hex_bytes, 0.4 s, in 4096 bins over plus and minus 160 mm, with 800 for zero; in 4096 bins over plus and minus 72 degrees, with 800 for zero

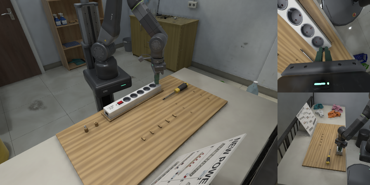R 86 483 788, 0 100 0, -13 0 99, 7. Base. Camera 556, -2 58 82, 100 3 0

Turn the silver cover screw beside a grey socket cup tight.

800800800800800815CC1800800800
